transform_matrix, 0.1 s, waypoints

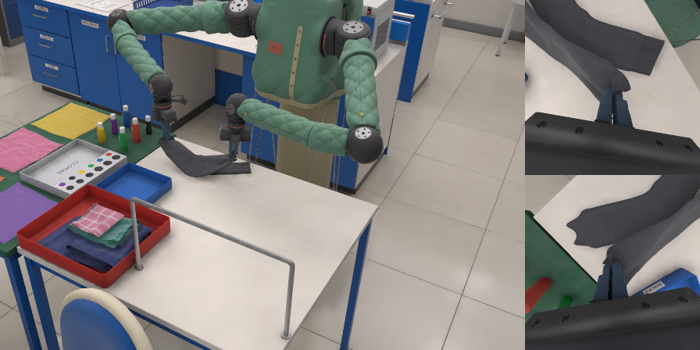R 516 -324 104, 3 8 -100, 37 92 9, 3. L 498 -30 104, 5 -7 -100, -57 81 -9, 4. Base. Camera 2056 918 1242, -74 -39 -56, -49 87 4
right matrix: -0.928 0.371 0.031 0.516 0.372 0.924 0.083 -0.324 0.002 0.088 -0.996 0.104; gripper: 0.003
left matrix: -0.817 -0.574 0.053 0.498 -0.576 0.814 -0.073 -0.030 -0.001 -0.090 -0.996 0.104; gripper: 0.004
base: 0.000 0.000 0.000

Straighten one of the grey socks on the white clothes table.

right matrix: -0.928 0.370 0.031 0.477 0.371 0.925 0.081 -0.325 0.001 0.087 -0.996 0.092; gripper: 0.000
left matrix: -0.818 -0.573 0.047 0.458 -0.575 0.815 -0.074 -0.031 0.004 -0.088 -0.996 0.093; gripper: 0.006
base: -0.001 0.000 0.000
